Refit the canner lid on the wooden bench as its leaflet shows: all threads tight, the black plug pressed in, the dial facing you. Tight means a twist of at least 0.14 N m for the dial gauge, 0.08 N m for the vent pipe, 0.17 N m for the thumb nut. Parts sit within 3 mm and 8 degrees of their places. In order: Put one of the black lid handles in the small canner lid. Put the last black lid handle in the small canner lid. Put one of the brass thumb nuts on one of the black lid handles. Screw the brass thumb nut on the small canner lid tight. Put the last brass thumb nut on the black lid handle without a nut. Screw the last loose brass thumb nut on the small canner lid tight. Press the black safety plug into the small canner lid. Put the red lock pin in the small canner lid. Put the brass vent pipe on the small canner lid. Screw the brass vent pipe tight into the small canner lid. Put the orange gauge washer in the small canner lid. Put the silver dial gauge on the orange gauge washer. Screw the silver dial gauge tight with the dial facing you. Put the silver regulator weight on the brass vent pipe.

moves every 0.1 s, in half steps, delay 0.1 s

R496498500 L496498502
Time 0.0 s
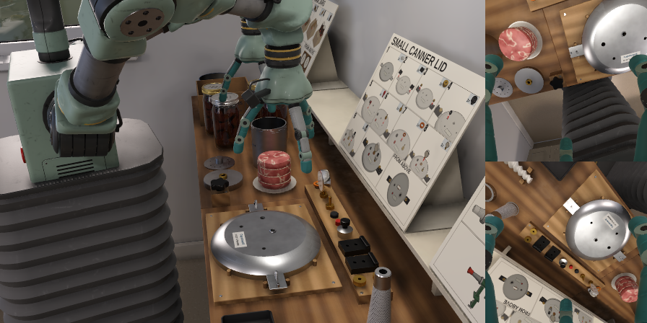C525 R513592456500600500464500593142t500418647i571541647m429541647e464517408 L504595538500600500536500407142t500582647i571459647m429459647e463547595

B499505497
B496518488
B493534478
B492543472
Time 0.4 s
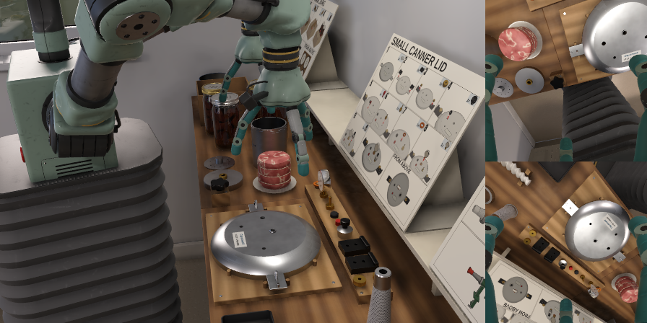C525 R511593456499600501466499594142t500418647i571541647m429541647e461517409 L503595538499600501534501406142t500582647i571459647m429459647e463547597

R486488518 L486494516 B492541474
B494529482
hold
hold
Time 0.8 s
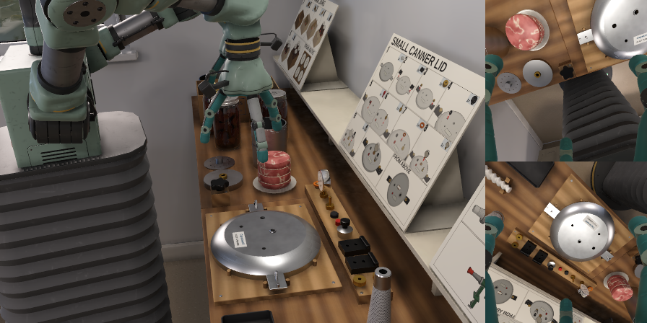C525 R497590466501600499471501596142t500418647i571541647m429541647e446517418 L494594549500600499528499404142t500582647i571459647m429459647e460547606

hold
hold
hold
hold
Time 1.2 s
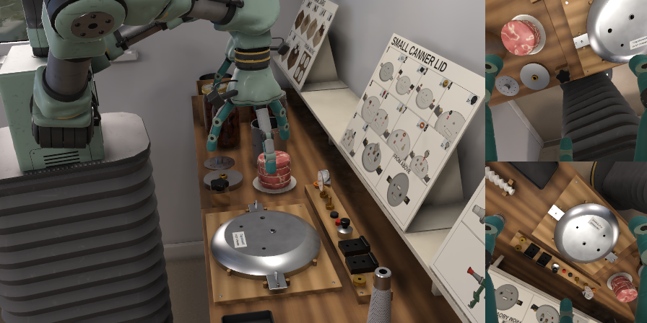C525 R501593460499600501472499596142t500418647i571541647m429541647e446517418 L498595543499600501528501404142t500582647i571459647m429459647e461547604

hold
hold
hold
hold
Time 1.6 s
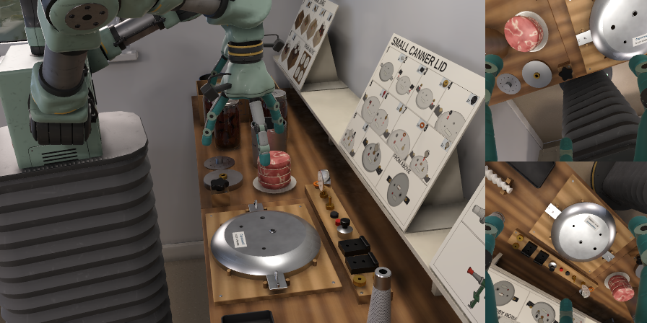C525 R498591464500600500472500596142t500418647i571541647m429541647e446517419 L495594546500600500528500404142t500582647i571459647m429459647e460546605

hold
hold
hold
R494496505
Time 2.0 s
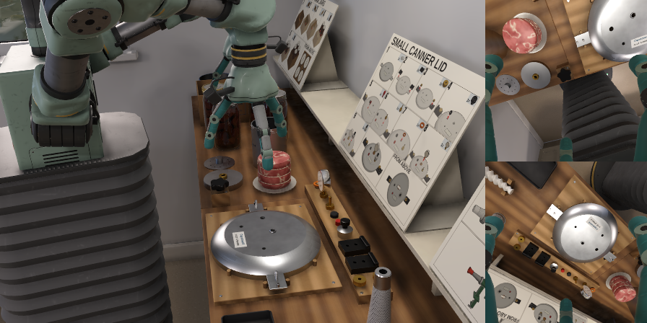C525 R499592462500600500472500596142t500418647i571541647m429541647e446517418 L496595545500600500528500404142t500582647i571459647m429459647e461547605

R496496498 L496498502
R499498488500504500500
R497496476502508498500
R496496464504512498500
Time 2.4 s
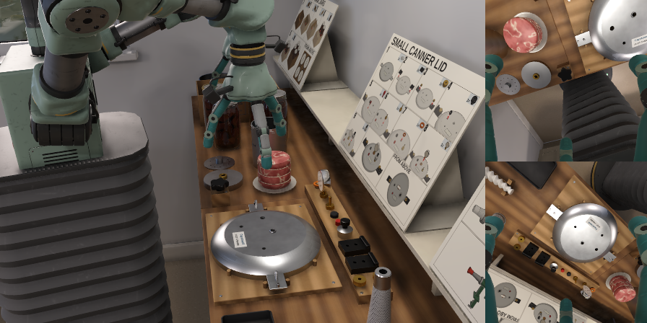C525 R499592462500600500472500596142t500418647i571541647m429541647e445517418 L496595545500600500528500404142t500582647i571459647m429459647e461547605

R491494455504516496500
R488496447504520498500e473528459
R487500439506522497500e470538451
R487506433508524497500e468548443
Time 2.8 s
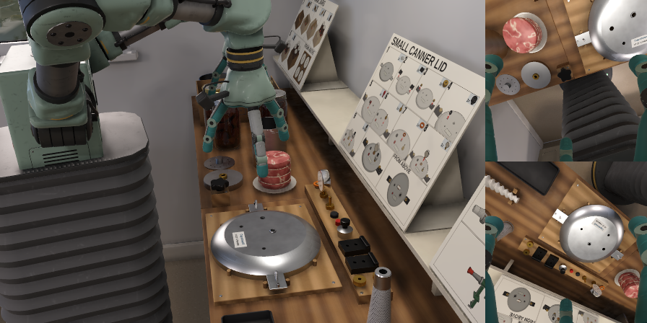C525 R498591454502600502481498598142t500418647i571541647m429541647e441520413 L496595545500600500528500404142t500582647i571459647m429459647e461547605

R484514427508526499500e465556441
R482520426510528499500e465564439
R480530430510530501500e467574439
R479538436512528503500e471584441
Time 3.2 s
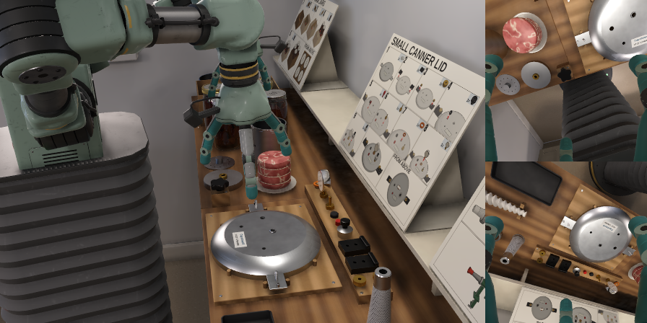C525 R496594442503600508496492600142t500418647i571541647m429541647e435529403 L496595545500600500528500404142t500582647i571459647m429459647e461547605

R480548446515528504500e478594444
R481558458515524506500e486604447
R487564471515522508500e499610454
R491570487515518510500e512614462
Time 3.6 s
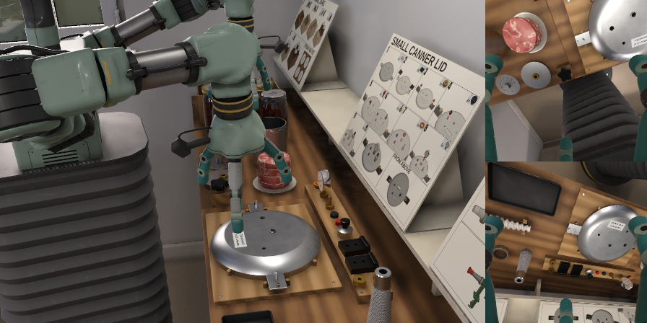C525 R494602434503599516512484598142t500418647i571541647m429541647e429543393 L496595545500600500528500404142t500582647i571459647m429459647e460547605

R498572502515514510500e525616473
R504574520513510511500e538616484
R512570535511506511500e554616494
R518564550507502511500e567610503
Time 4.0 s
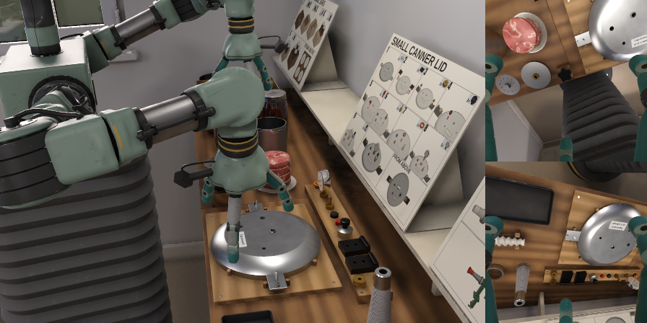C525 R494614434499597525520476595142t500418647i571541647m429541647e431562388 L496595545500600500528500404142t500582647i571459647m429459647e461547605

R523554564505498510500
R528544573501496508500e588586529 Le502500496
R531534579499492506500e594572536
R533524585494490505500e600554545
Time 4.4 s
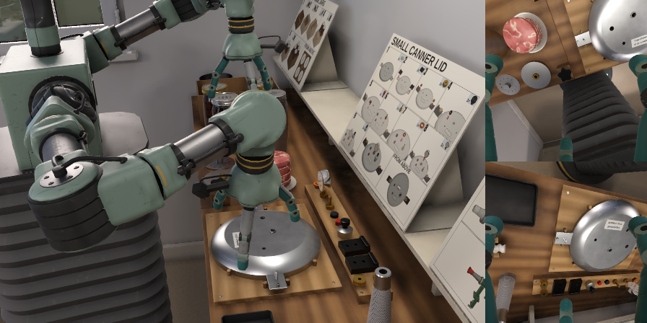C525 R498624444493596527521475594142t500418647i571541647m429541647e442578389 L496595545500600500528500404142t500582647i571459647m429459647e460547605

R534512587492488501500e598536552
R533502585488490499500e594522554
R533492581486490498500e593510560
R530486575483490496500e587498561
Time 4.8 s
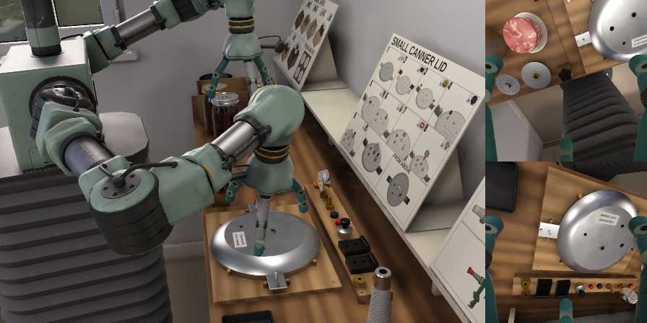C525 R504626457490597522516479597142t500418647i571541647m429541647e457585396 L496595545500600500528500404142t500582647i571459647m429459647e460547605

R528480571483490492500e579486560
R525478564483490490500e571478559
R522474556483492490500e562476556
R519472548483494490500e556472552
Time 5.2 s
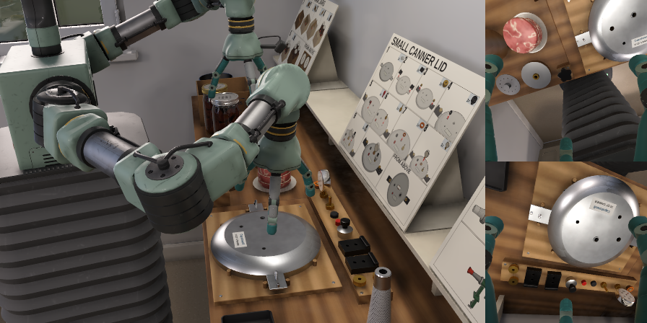C525 R509624468493599512510488599142t500418647i571541647m429541647e470584406 L496595545500600500528500404142t500582647i571459647m429459647e460547605

R517472542485496492500e549474547
R514476535485496492500e537474540
R511478529489496493500e530478533
R508482521491498493500e523482528
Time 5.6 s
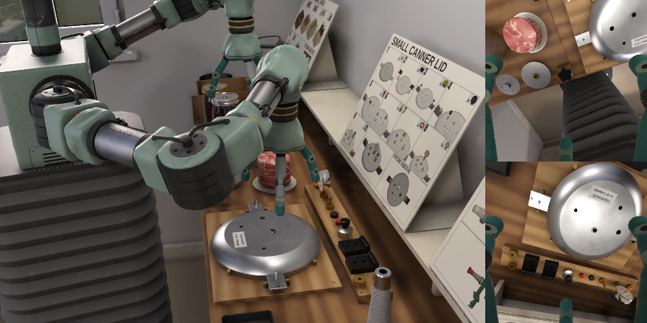C525 R512620474497600504507497600142t500418647i571541647m429541647e478579413 L496595545500600500528500404142t500582647i571459647m429459647e461546605

R504486514e514488517
R501492508496500496500
hold
hold
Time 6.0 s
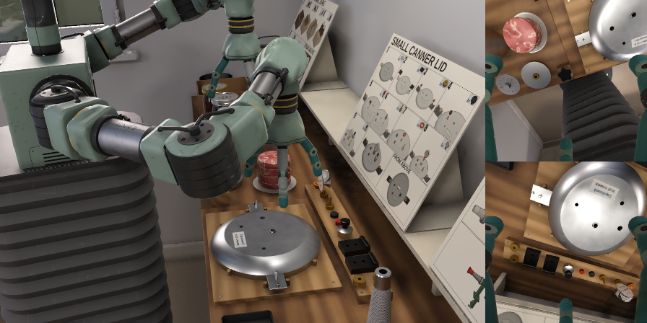C525 R514618476500600500506500600142t500418647i571541647m429541647e480577416 L496595545500600500528500404142t500582647i571459647m429459647e461546605

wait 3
R494494503
R494492503
hold
hold
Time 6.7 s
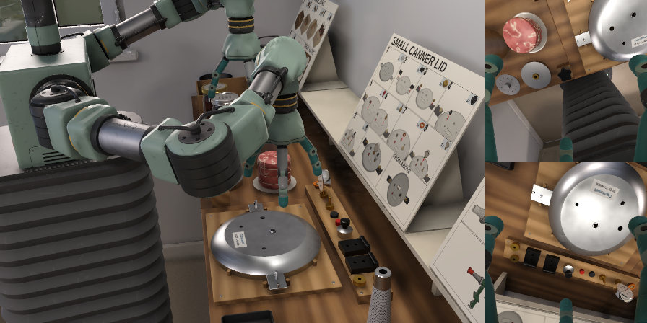C525 R513618476500600500506500600142t500418647i571541647m429541647e481576417 L496595545500600500528500404142t500582647i571459647m429459647e461546605

hold
R506508497500502498500t500503500i497499500m503499500 L492498523
R519522494502506496500t500512500i490494500m510494500 L487498546
R539544486501514492500i490494500m510494500 L478498577
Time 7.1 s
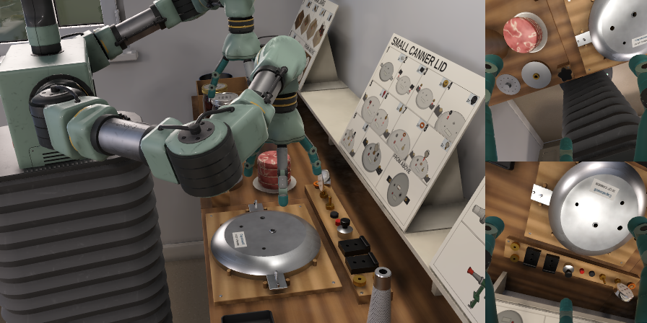C525 R514618476500600500506500600142t500420647i569540647m431540647e481576417 L496595546500600500528500404142t500582647i571459647m429459647e460546605

R556562482503520490500t500510499i491495499m509495499 L474498595
R574578476503524488500t500507499i491495499m509495499 L470498614
R583590471502526486500t500506500i490494500m510494500 L467498622
R589596468504528483500t500505500i489494500m510494500 L466496628
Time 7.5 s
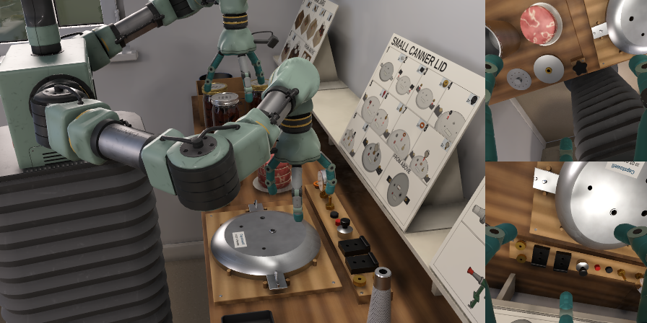C525 R524629473505600501517498599114t500434646i556532646m444532646e480581416 L492595561500600500528500404142t500582647i571459647m429459647e455547618

R589596468504530483500t500506500i489494500m511494500 L466496628e436508594
R583588471504528483500t500507500i490494500m510494500 L467496622e435510586
R574578474504524485500t500508500i490494500m510494500 L468498614
R558560480505518487500t500509500i490494500m510494500 L473498600
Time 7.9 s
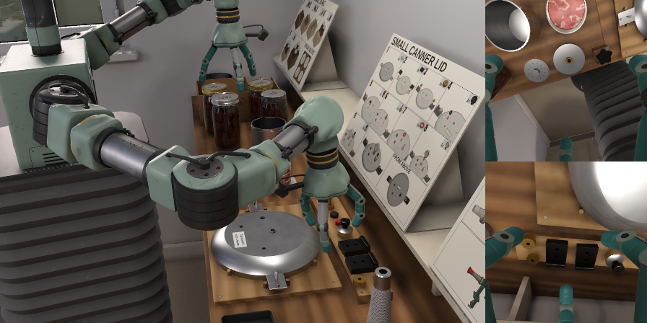C525 R538644468514599502532494594090t500442646i543525647m457525647e480590417 L487595582500600500528500404142t500582647i571459647m429459647e445547634

R539542486503514490500t500509500i490494500m510494500 L477498581
R521522492t500509500i491495500m509495500 L484498552
R508508497t500512500i496497500m504498500 L491498527
Rt500512500i497498500m504498500
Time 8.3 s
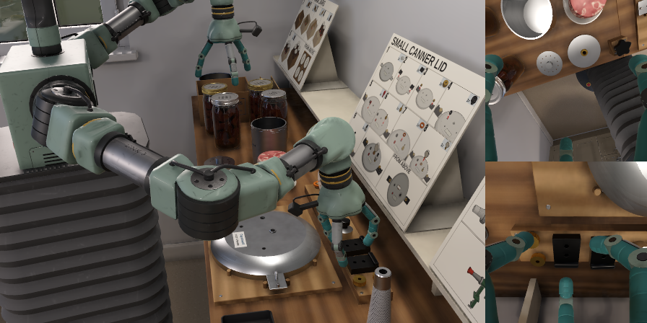C525 R545652466519598502539491592065t500453646i532519647m468519647e480596418 L484595594500600500528500404142t500582647i571459647m429459647e436548643

Rt500504500m501499500
Rt500504499i490495498m510494498
Rt500503500i499500500m501499500
Rt500506499i494497498m506496498
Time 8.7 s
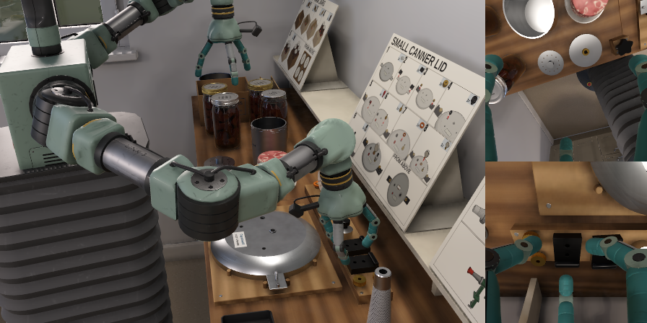C525 R546652465519598502539490592051t500462646i527516646m473516646e480596419 L484595595500600500528500404142t500582647i571459647m429459647e435548644

Rt500514497i487492495m513493495
Rt500501501i503502501m497502501 L494496503
Ri507504502
Rt500494502 L494496503
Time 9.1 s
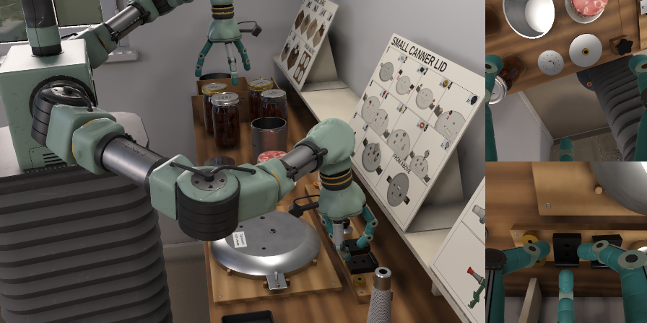C525 R546652466519598502539491592040t500469646i523513645m477513645e480596419 L484595595500600500528500404142t500582647i571459647m429459647e435548644

hold
hold
hold
R508508503
R521520504
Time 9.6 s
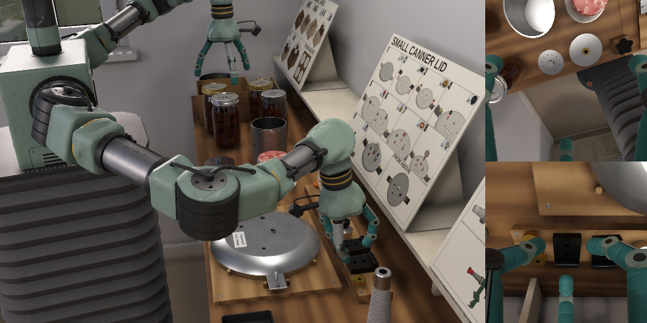C525 R546652465519598502539491592053t500465647i529517646m471517647e480596419 L484594595500600500528500404142t500582647i571459647m429459647e435548644

R535536506500500502500
R541542506501500506500
R537542506499500512500
R525536505498500516500
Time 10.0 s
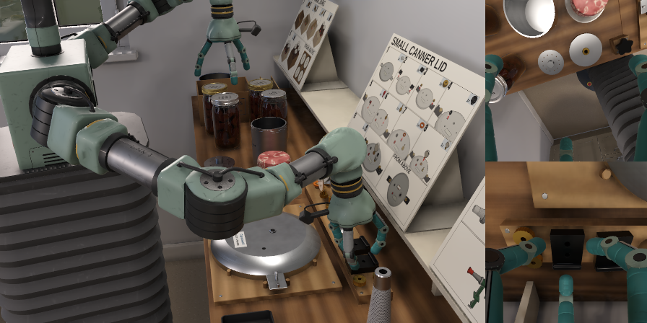C525 R551658466517599502539491592053t500465647i530517646m471517647e483598423 L484594595500600500528500404142t500582647i571459647m429459647e435548644

R513522505
hold
hold
hold
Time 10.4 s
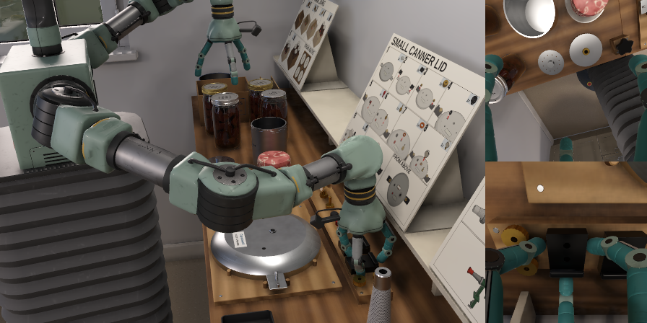C525 R554662467510599501540494592053t500465647i530517646m470517647e487600429 L484594595500600500528500404142t500582647i571459647m429459647e435548644

hold
hold
Rt500505500i496498500m505497500
hold
Rt500505500i496498500m505497500 L496498500
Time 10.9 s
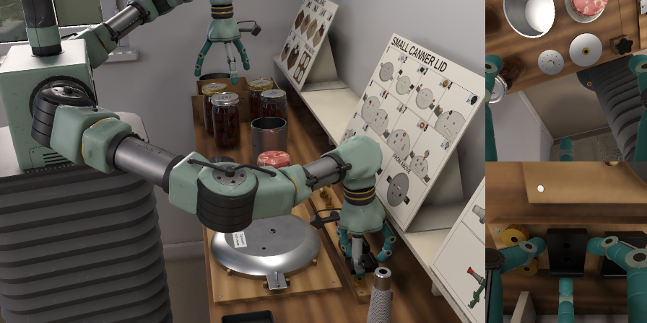C525 R554662467511599501540494592052t500466647i529517646m471517647e487600429 L484594595500600500528500404142t500582647i571459647m429459647e435548644

Rt500503499i497498499m503498499
Rt500508497i491494497m510495496
Rt500512495i485491494m516491493
R492490499500500498500t500513495i483490493m517490493
R484478500501500494500i483489493m514492494
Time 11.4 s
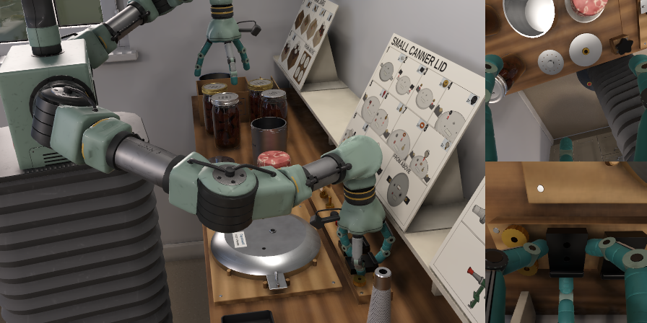C525 R554662467511599501540494592044t500470646i527516646m476514646e487600429 L484594595500600500528500404142t500582647i571459647m429459647e435548644

R470462497501500490500
R451448495503498488500i484489493
R432442507501490492500
R419444531500476496500
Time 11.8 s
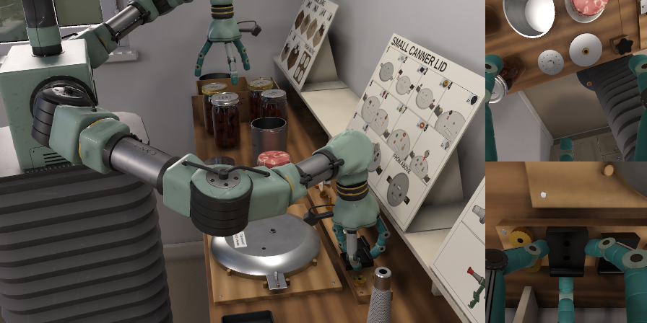C525 R551658466515599502539492592043t500471646i526516646m477514646e484598424 L484594595500600500528500404142t500582647i571459647m429459647e435548644

R414456564496458502500
R419470591492442505500
R423480609493432507500
R426486617493428507500
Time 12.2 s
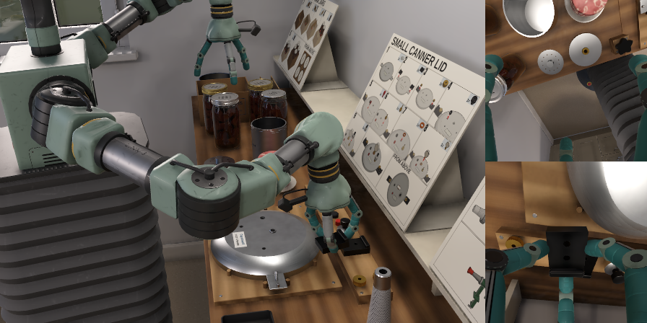C525 R538650473516599504521493597043t500471646i527516646m477514646e481595419 L484594595500600500528500404142t500582647i571459647m429459647e435548644

R426486617495426507500e538488552
R424486617497426506500e541486560
R426486617497424506500i485488493m513493495
R426486617498426504500
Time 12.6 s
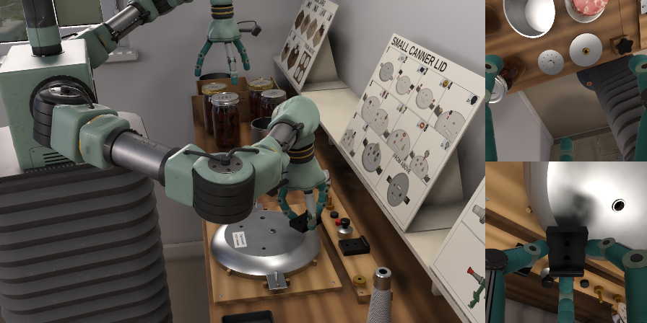C525 R526649492510599505481497598043t500471646i527516646m477514646e487593427 L484594595500600500528500404142t500582647i571459647m429459647e435548644

R426488617498426504500
R426488617500426504500
R426488617500426504500
R428486615502426504500
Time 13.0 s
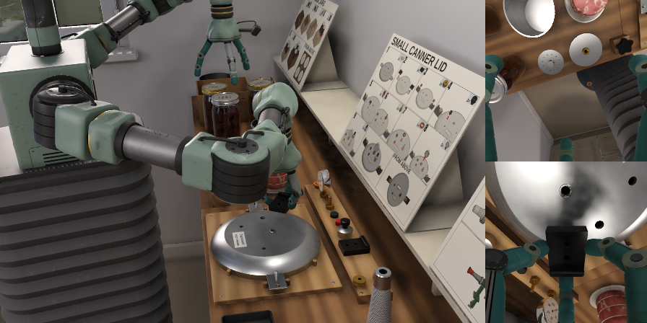C525 R514647511505600507443497582043t500470646i527515646m477514646e493592439 L484594595500600500528500404142t500582647i571459647m429459647e435548644

R431488608502430502500
R436490598504436502500
R450498578504450502500
R465510550502466502500
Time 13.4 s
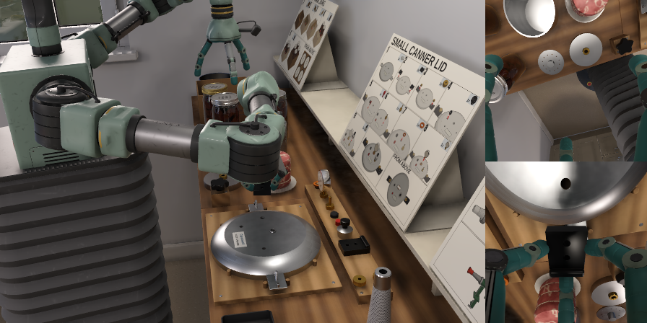C525 R503645529501600509415496553043t500470646i527515646m477514646e498591454 L484594595500600500528500404142t500582647i571459647m429459647e435548644

R483516526
hold
R496504500502498500500
Ri484487493m512494495
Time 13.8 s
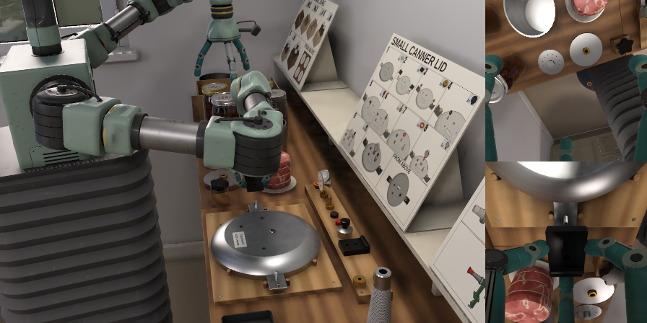C525 R499648536498599510408494539043t500470646i527515646m477514646e499592460 L484594595500600500528500404142t500582647i571459647m429459647e435548644

R498498498
hold
hold
R498502500
